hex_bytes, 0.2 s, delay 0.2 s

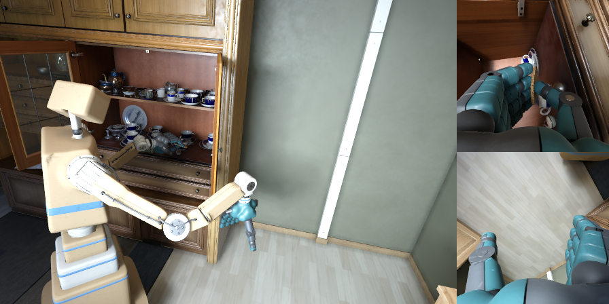R 110 842 976, 0 100 0, -53 0 85, 156, tips 0 -96 181, 43 93 184, 14 93 184, -14 93 184, -43 93 184. L -294 719 1661, 70 26 66, -24 96 -13, 0, tips 0 15 179, 43 -11 183, 14 -11 183, -14 -11 183, -43 -11 183. Camera 1618, 3 41 91, 100 -6 0

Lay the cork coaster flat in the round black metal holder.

7FF8018008008008000008008008008008008008008008008008008008008008005A97B37E276C60C73BFFF800800800800800800800800800800800800800800800
